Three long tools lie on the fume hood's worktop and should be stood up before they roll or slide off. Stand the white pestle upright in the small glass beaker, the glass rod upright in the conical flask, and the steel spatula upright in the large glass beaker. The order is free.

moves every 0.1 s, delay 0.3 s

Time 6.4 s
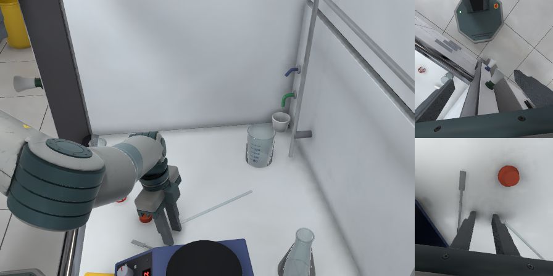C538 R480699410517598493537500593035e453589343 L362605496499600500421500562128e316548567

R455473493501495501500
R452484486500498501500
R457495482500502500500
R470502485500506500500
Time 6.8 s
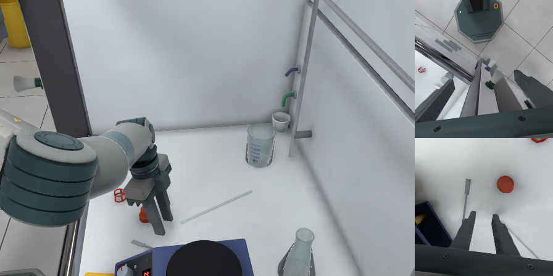C538 R469690409517598495533500595035e451582340 L361605496499600500421500562128e316548567

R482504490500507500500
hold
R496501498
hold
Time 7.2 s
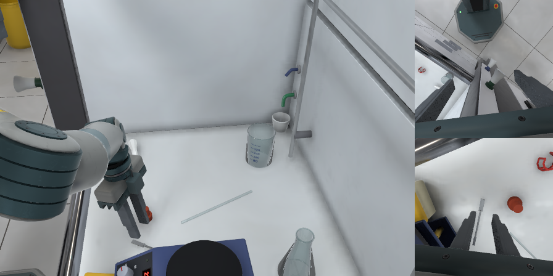C538 R460690405517598494537500593035e449578337 L362605496499600500421500562128e316548567

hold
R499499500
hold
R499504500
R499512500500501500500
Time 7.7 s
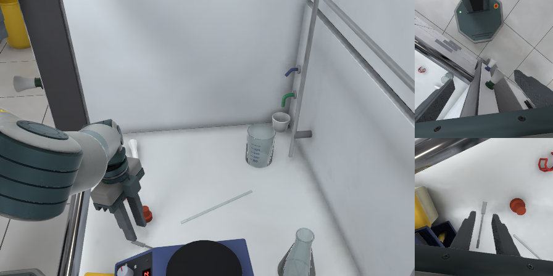C538 R460690404516598493539500592035e449578337 L362605496499600500421500562128e316548567

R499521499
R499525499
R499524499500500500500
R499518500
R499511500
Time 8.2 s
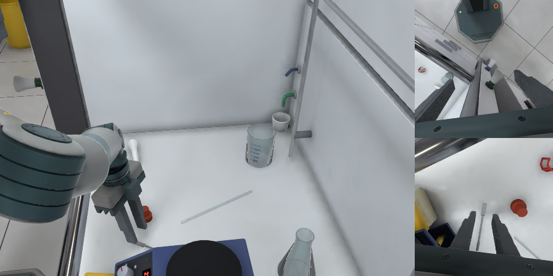C538 R460696404516598493539500592035e450581339 L362605496499600500421500562128e316548567

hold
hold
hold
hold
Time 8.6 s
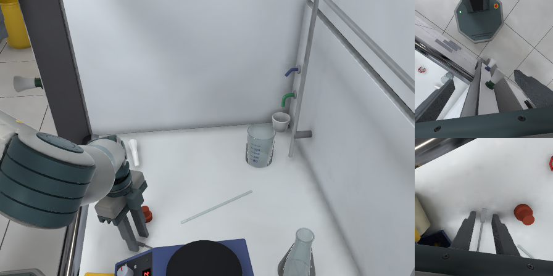C538 R460701404516599493539500592035e451584340 L362605496499600500421500562128e316548567

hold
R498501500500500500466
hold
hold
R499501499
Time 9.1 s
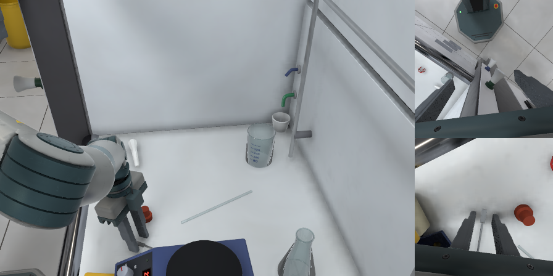C538 R460701404516598493539500592031e451585340 L362605496499600500421500562128e316548567

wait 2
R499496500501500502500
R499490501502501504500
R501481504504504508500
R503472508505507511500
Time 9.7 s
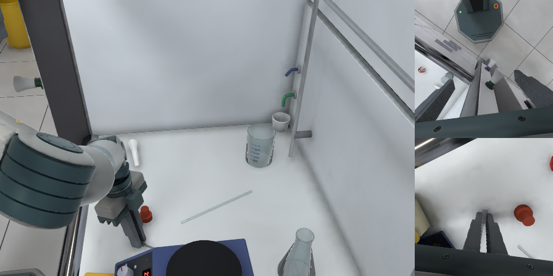C538 R460701404516599493539500592010e451584340 L361605496500600500421500562128e316548567

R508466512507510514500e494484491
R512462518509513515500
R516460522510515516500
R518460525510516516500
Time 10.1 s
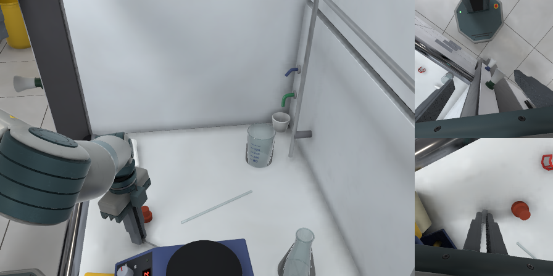C538 R461694406504600497545500589010e449579338 L362605496499600500421500562128e316548567

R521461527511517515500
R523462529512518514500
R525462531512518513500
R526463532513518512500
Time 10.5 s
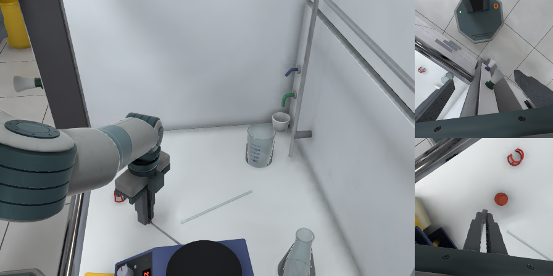C538 R467683413489599507558500581010e448577336 L362605496500600500421500562128e316548567

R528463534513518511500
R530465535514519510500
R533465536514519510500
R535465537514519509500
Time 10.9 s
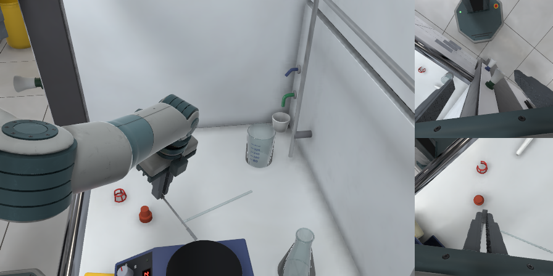C538 R475671423477594524573500568010e449578338 L362605496499600500421500562128e316548567

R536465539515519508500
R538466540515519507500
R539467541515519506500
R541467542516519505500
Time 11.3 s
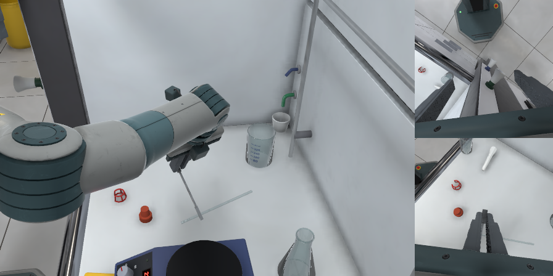C538 R486660435474586543586501551010e452582341 L362605496500600500421500562128e316548567

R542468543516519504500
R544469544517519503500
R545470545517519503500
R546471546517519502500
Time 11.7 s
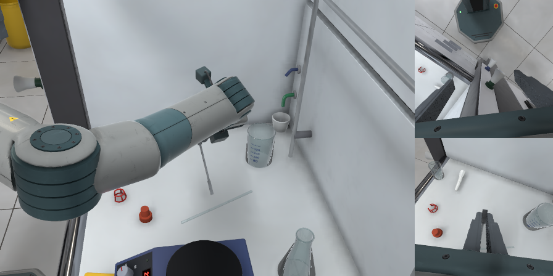C538 R500649448479575562595501532010e455587346 L362605496500600500421500562128e316548567

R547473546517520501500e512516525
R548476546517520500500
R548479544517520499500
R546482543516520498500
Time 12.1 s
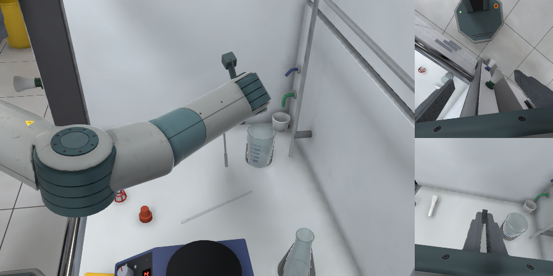C538 R515640463491562578599501511010e458592353 L362605496500600500421500562128e316548567

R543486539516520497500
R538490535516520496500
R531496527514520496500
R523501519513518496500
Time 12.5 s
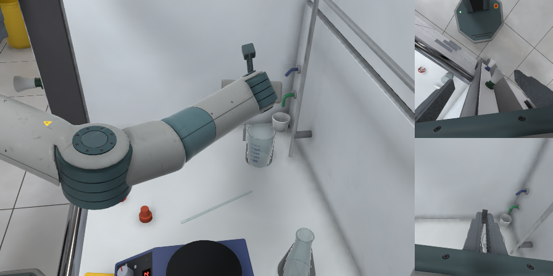C538 R531633478509546588599501489010e461598362 L362605496499600500421500562128e316548567

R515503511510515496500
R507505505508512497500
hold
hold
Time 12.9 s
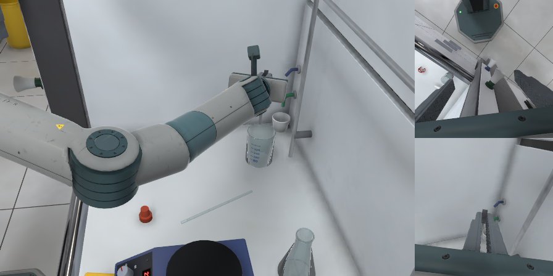C538 R541632487530531590595500469010e462603365 L362605496499600500421500562128e316548567

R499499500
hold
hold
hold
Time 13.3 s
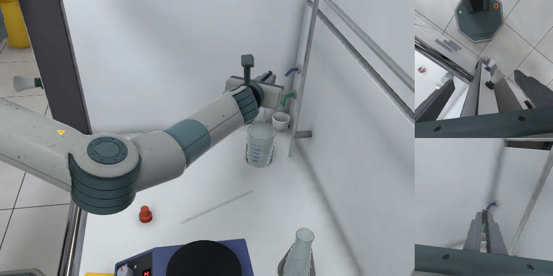C538 R543634487538526589592500461010e461605364 L362605496499600500421500562128e316548567

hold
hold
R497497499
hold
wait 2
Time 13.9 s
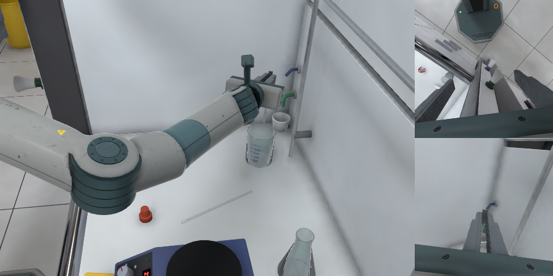C538 R543634488538526589592500461010e461605364 L362605496499600500421500562128e316548567

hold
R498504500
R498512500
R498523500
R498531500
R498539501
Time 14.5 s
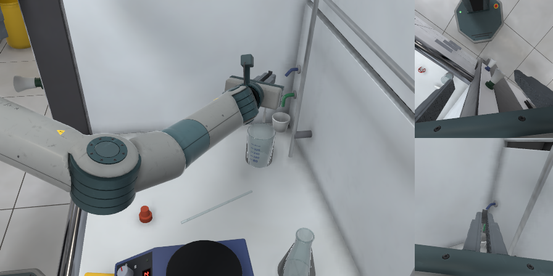C538 R543634487537526589592500461010e461605364 L362605496499600500421500562128e316548567

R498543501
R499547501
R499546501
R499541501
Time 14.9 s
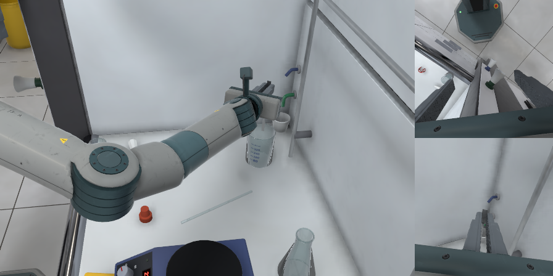C538 R543647488537526589592500461010e459614367 L362605496499600500421500562128e316548567

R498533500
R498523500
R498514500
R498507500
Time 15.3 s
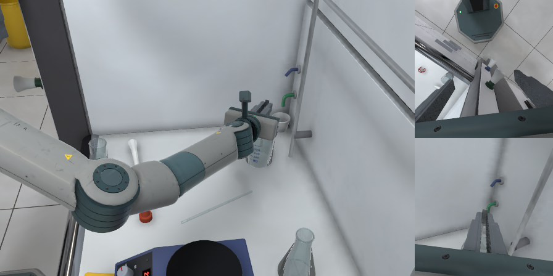C538 R543660488537526589592500461010e456626371 L362605496499600500421500562128e316548567

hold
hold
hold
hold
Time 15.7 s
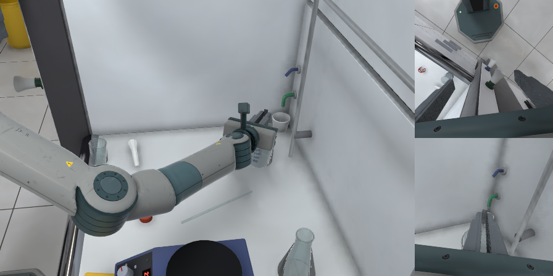C538 R543665488537526589592501461010e455629373 L362605496500600500421500562128e316548567

R499499500499500500517
hold
hold
R498497500500500499500
